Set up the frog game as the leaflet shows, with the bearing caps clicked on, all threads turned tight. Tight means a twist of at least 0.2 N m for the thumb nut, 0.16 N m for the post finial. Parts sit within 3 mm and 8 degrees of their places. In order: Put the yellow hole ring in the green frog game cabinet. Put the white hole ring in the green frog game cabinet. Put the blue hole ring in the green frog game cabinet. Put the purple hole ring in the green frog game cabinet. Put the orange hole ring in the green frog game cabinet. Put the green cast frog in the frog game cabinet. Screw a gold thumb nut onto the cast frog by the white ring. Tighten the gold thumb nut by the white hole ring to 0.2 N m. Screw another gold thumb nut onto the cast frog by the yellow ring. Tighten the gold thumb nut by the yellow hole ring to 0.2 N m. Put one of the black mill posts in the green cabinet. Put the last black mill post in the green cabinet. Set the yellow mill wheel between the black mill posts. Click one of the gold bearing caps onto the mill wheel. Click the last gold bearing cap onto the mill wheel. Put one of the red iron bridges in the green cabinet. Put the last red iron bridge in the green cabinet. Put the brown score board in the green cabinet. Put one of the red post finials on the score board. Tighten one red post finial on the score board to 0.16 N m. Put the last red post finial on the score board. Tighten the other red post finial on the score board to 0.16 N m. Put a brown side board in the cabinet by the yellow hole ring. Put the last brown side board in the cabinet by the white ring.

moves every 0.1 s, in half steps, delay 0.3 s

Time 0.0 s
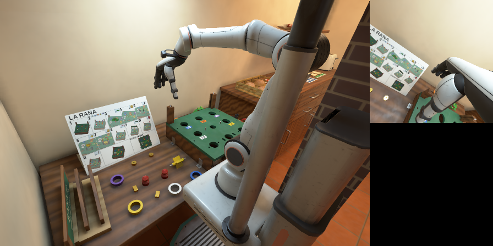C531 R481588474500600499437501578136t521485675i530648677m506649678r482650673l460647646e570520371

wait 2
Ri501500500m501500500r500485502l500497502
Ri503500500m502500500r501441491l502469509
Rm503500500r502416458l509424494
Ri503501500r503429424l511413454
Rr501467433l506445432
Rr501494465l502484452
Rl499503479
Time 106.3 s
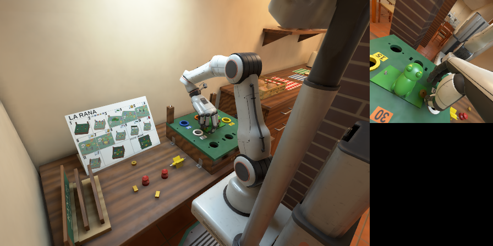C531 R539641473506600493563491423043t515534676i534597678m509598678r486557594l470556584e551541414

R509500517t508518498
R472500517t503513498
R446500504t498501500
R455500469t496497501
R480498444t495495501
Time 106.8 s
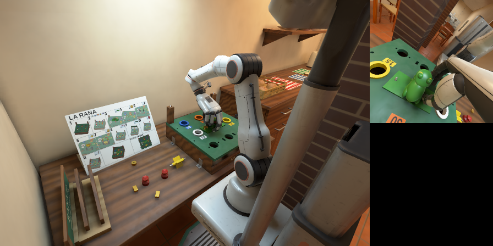C531 R545641478505600493562491422040t525537677i534598678m509598678r486557594l470556584e553542417

R505496457t497497500
R522498490
R528500517
R529500530
R535500523t508503500
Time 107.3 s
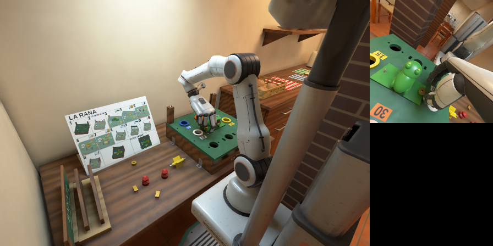C531 R537641472507600494562491422040t521536677i534597678m509598678r486557594l470556584e551541413

R540500512t512507500
R531500514t514513500
R509502517t510518499
R473500515t504513498
R446500504t498501500
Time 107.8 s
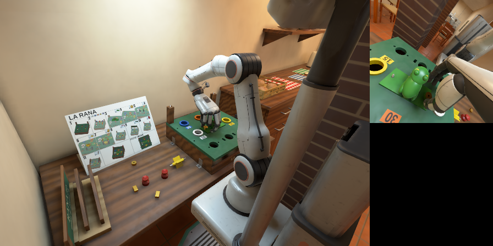C531 R543641477505600493563491423054t517523677i534597678m509598678r486557594l470556584e553541415

R456500472t495497500
R480498444t494495501
R505496456t497497500
R522498488
R528500519
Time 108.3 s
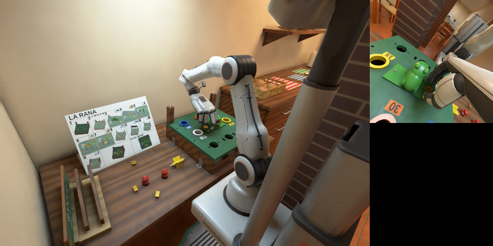C531 R537642477507599492562490422038t524538677i534597678m509598678r486557594l470556584e550543418

R528498532
R535500523t508503500
R540500512t512506500
R532500512t513513500
R509502517t509518499
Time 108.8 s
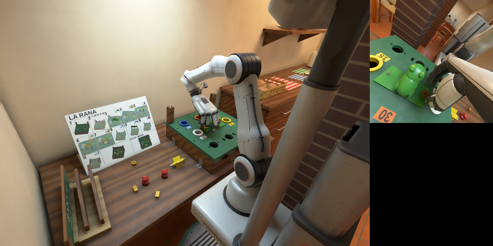C531 R540641475505600493563491423046t512531677i534597678m509598678r486557594l470556584e552541415

R472500517t504513498
R446500504t498501500
R455500469t496496500
R480498444t495495501
R505496457t497497500
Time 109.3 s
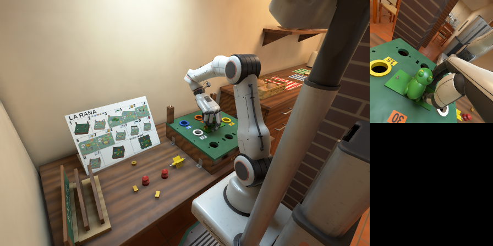C531 R543642479506600492562491422036t526540677i534597678m509598678r486557594l470556584e552543418

R522498490
R528500517
R529498530t503502500
R535500523t508503500
R540500512t512507500
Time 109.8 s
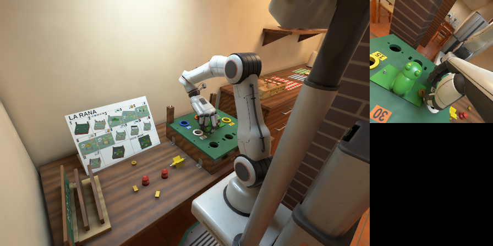C531 R538642472506600493562491422042t519534677i534597678m509598678r486557594l470556584e551541413

R531500514t515512499
R514500521t516519499
R478500516t511519498
R449500503t500505500
R454500471t495497500
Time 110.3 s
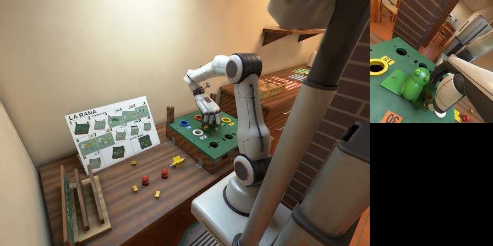C531 R545641478506600493563491423046t523530677i534597678m509598678r486557594l470556584e553542417

R477500445t493494501
R505496456t494497500
R522496488t496499500
R528498519t499500500
R529500530t503502500
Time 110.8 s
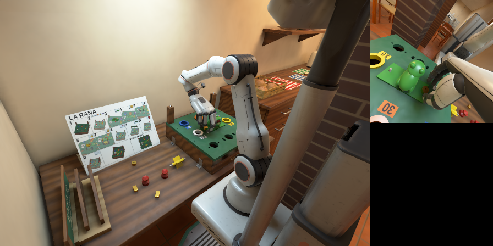C531 R536642474507600493562490422041t523536677i534597678m509598678r486557594l470556584e550542415

R535500523t508502500
R540500514t514504500
R533500516t518509500
R516500522t521516500
R482500519t518520498
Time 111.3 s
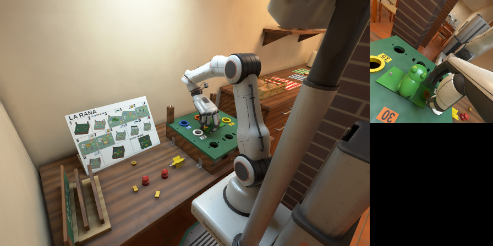C531 R541642475505600492563491423048t508529676i534598678m509598678r486557594l470556584e552541415

R448500505t503508499
R452500471t495499500
R477498445t492496501
R494496458t493497501
R502498492499498502500t496500500
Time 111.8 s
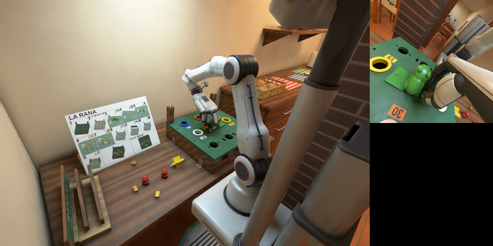C531 R539642479506600492562490422036t530540676i534598678m509598678r486557594l470556584e550544419

R505498518499496502500
R507498525501490502500t500500499
R506500521503482505500t501500500
R506502514506478506500
R505500512506476506500
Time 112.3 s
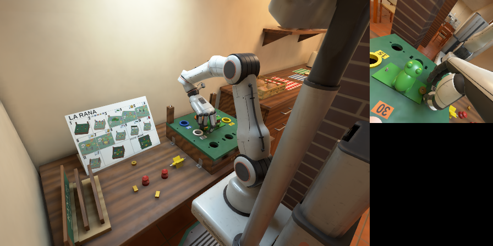C531 R537641475506600494564491424040t521536677i534597678m509598678r486557594l470556584e550542415

R503500509506478506500
R503500505503486503500
R502498501
hold
hold
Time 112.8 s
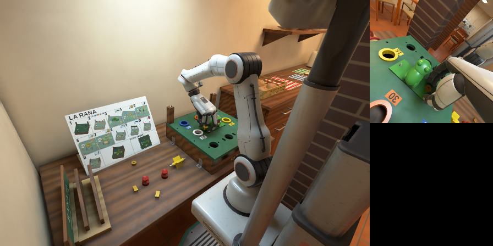C531 R537642479501600498578498437040t521536677i534597678m509598678r486557594l470556584e551540412

R502500501502498501500
R502500501502494501500
R502498501
hold
hold
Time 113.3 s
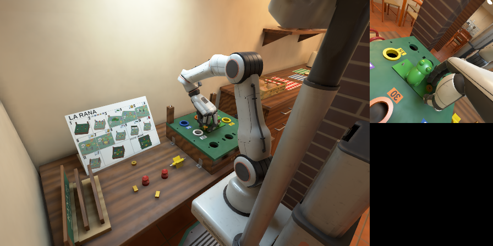C531 R538642479501600499580499440040t521536677i534597678m509598678r486557594l470556584e551540411

hold
Rt500505500i500494500m500494500
hold
Rt500505500i500494500m500494500
Rt500505500i500494500m500494500
Rt500504500i500494500m500494500
Rt500504500i500494500m500494500
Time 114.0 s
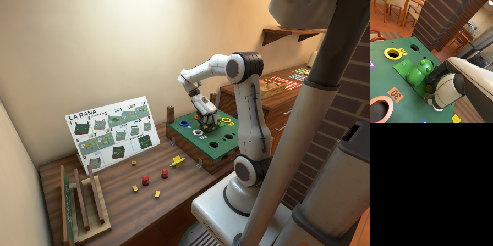C531 R538642480501600499581499441032t522539677i534593678m509593678r486557594l470556584e551539411

Rt500505500i500494500m500494500
Rt500505500i500499500m500499500
Rt500507498i499495499m500495498
Rt502523492i498488496m499488494r500500496l500500497
Rt504537484i496480492m499480490l501500496
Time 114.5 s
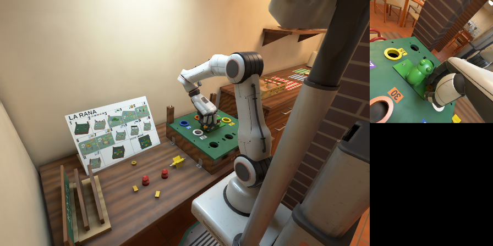C531 R538642480501600499581499441019t522545677i534585679m509586679r486557594l470556584e551539411

Rt504541482i496479491m498479489r500500496
Rt504541482i496478491m498478489r500500496l501501496
Rt503538484i496480492m499480490r500500496
Rt504538484m500480491r500501496l501501497
Rt504540483i495479492r500501496l500501497
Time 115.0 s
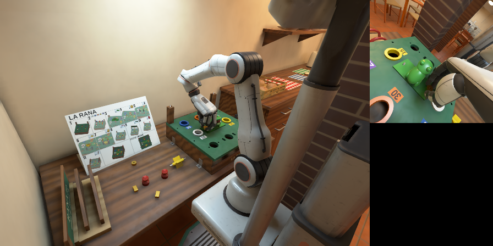C531 R538642480501600499581499441014t522548676i534583678m509584678r486557590l470556581e551540411

Rt503535486i496482493m499482492r500501496l500501497
R501498496501512502500t503537485i496481493m500481491r500501496l500501497
R501498496501534502500t504540482i496479491m500479490r500501497l500501497
R501498498500550500500r500501497
R501498498500556500500r499502498l500501498
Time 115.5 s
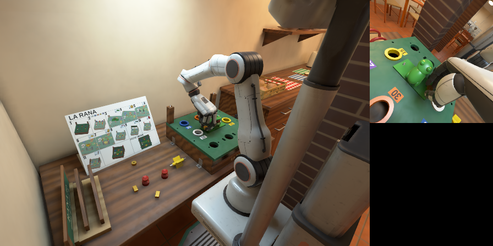C531 R538642480501600499580499440014t522548676i534583678m508584678r486558583l469558575e552540411

R501498498499556502500i496480492
R499498496499556502500
R499498496499554502500t512540483m498476489r500502499
R497498497501548502500
R497496497501534502500t516540483i495484493m498476488
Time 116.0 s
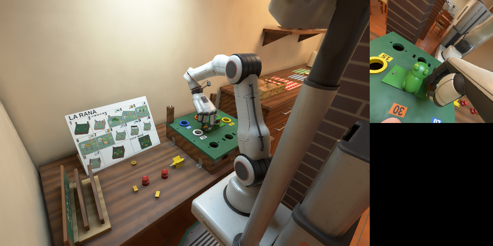C531 R538642480501600500549499413013t516549676i534581677m509586679r486560580l469559572e553542417

R499496498499516502500
Rt518540483i495483493
hold
Rt519540483
R497496495t510521494i497491497m501488495
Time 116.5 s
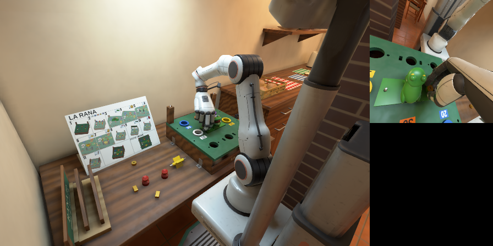C531 R538643480501600499516499401011t513550675i535580677m507584678r486561579l469560572e556543420

Rt499500500i499500500m500500501
Rt499499500i499501500m500501500
Rt500499500i499501500m499502500
Rt501499499i500502499m500502499
Rt501498499i500502499m500503499
Rt504492500i500510500m500508500r500498505l501498505
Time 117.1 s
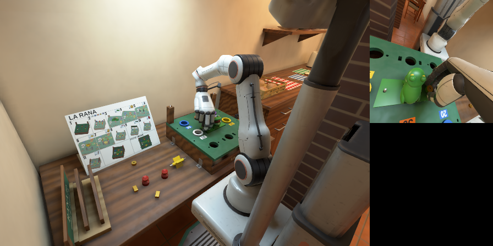C531 R538642480501600499516499401015t512547676i535582678m507586679r486561579l469560572e556543420

Rt507491501i500512500m501507500
Rt507494502i498510501r500497510l501497508
Ri499503501m502501500r500499506l500499505
R500500500502490501500r500500505l500500504
R501500498502474501500t501501500i500498500r500500503l500500502
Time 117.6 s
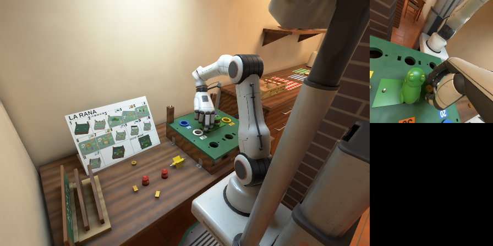C531 R538642480500600499515499401033t517539676i535594677m507594678r486559584l469557576e556543420

R501498498500460500500t501501500r500500503l501500502
R501498498500452500500l501500502
R501498498501446498500r500499502l501500502
R501498498501444498500l500499502
R501498498501444498500r500499501
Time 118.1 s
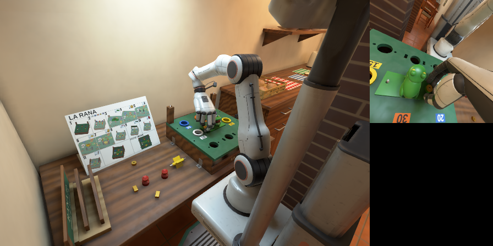C531 R538642480500600499537500407034t521539677i534594678m509594678r486558592l469556582e554542418

R501498498501448498500
R501498498500460500500l501500500
R501498498500482500500
hold
hold
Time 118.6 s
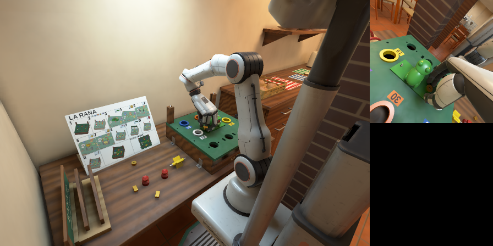C531 R538642480500600500578500438034t521539677i534594678m509594678r486557593l469555584e552540412

hold
R500500500500500500500t500506500i500495500m500494500
hold
Ri500495500m500494500
Rt500505500i500495500m500494500
Rt500505500i500495500m500494500
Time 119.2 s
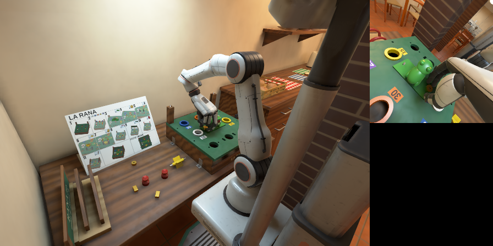C531 R538642480500600500581500441028t521542677i534592678m509591678r486557593l470556584e552539411

Rt500505500i500495500m500499499
Rt500502500i500499500m500497499
Rt502517494i498493497m499490495r500500498l500500499
Rt503531488i497486495m499483493r500500496l500500496
Rt503531488i497485495r500500496l501501496
Rt504532488i497485495m499483493r500500496l501501496
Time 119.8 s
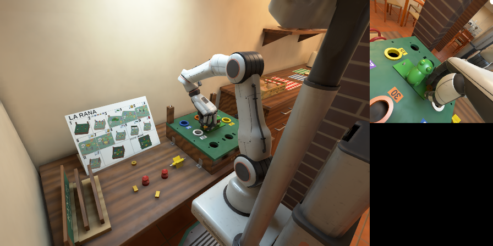C531 R538642480500600500581500441019t521546678i534586679m509587679r486557593l470556584e552539411

Rt504530489r500500496l501501496
Rt504529489i497486495m499485493r500500496
Rt504532488i497485495m499484493r500501496l500501497
Rt505536485i497483493m499482491r500501496l500501497
R502498499500512500500t506541482i497480492m499479490r499501496l500501497
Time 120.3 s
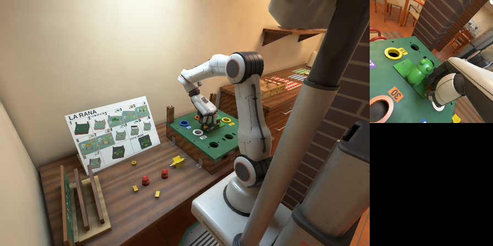C531 R537642480500600499581499441015t521548676i534585678m509585678r486557588l470557579e551539411

R502498499500534500500m500480490r499501497l500501497
R502498499500550500500t506541482r499501497
R502498499500558500500r500502498l500501498
R503498497499558502500
R503498497499556502500
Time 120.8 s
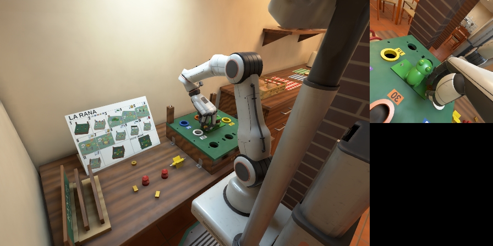C531 R537642480501600500574499432013t519549676i535584678m508583678r486558582l469558574e551540413

R501498496499552502500t513540482i495484493m498477489r499502499
R499498496501548502500
R497496495502534501500t518540483
R499496496500516500500t518539483i495482493m500479490
hold
